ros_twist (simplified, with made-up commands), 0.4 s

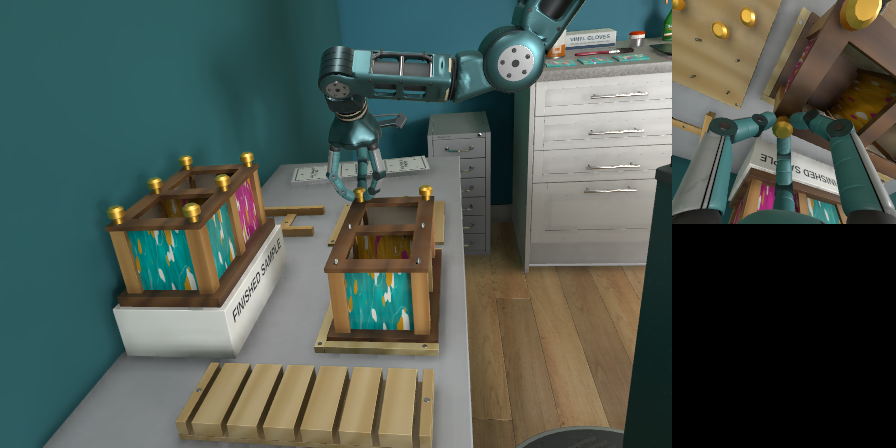R 346 365 154, 0 1 -100, -82 57 0, 20, tips 0 -20 152, 15 9 151, -16 9 152. Base. Camera -560 735 525, 86 -30 -40, -37 -92 -11

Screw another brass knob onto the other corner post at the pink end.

twist: {linear: {x: 0.000, y: -0.001, z: -0.001}, angular: {x: 0.00, y: 0.00, z: 0.96}}
gripper: {position: 0.026}
thumb: {thumb_x: 0.000, thumb_y: -0.013, thumb_z: 0.003}
index: {index_x: 0.014, index_y: 0.009, index_z: 0.006}
middle: {middle_x: -0.015, middle_y: 0.010, middle_z: 0.006}
cmd_vel: {linear: {x: 0.000, y: 0.000}, angular: {z: 0.000}}
